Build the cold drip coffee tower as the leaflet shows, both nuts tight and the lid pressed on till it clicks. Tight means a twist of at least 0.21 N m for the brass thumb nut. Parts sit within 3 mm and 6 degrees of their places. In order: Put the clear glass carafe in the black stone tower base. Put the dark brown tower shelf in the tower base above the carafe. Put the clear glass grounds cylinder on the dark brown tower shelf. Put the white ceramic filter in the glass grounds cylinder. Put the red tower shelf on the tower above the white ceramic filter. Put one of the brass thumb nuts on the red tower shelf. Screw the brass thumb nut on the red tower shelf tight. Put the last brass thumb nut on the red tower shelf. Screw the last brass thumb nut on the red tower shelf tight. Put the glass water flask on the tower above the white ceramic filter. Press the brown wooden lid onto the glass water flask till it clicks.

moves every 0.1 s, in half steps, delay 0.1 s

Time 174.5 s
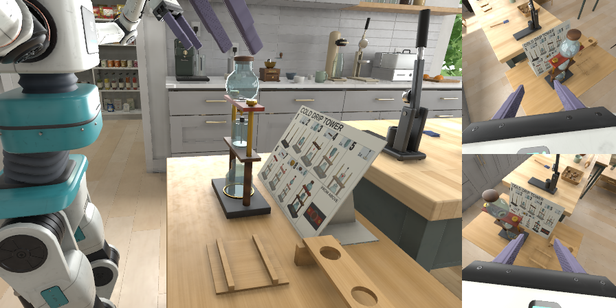C521 R504502390551579534556500417080e446485305 L470502502560578484475500403080e391489564

hold
hold
hold
hold
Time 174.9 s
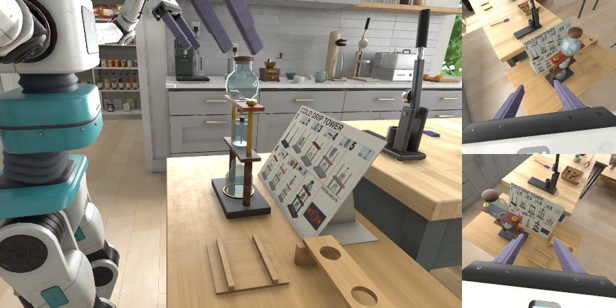C521 R504502390551579534556500417080e446485305 L469503503560579484475500403080e389489564

hold
hold
hold
hold
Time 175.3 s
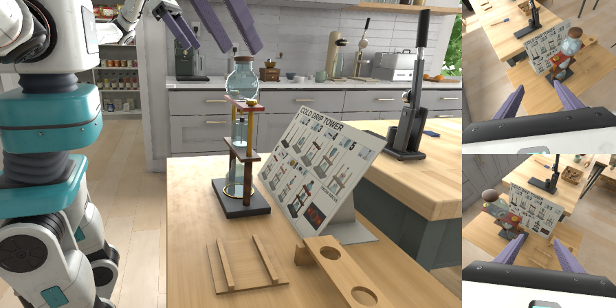C521 R504502390551579534556500417080e446485305 L469503503560579484475500403080e390489564

hold
hold
hold
hold
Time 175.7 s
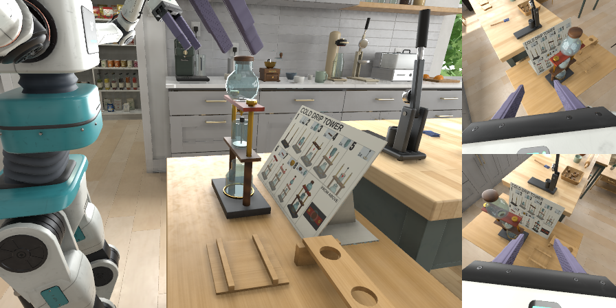C521 R504502390551579534556500417080e446485305 L469503503560579484475500403080e390489564

done
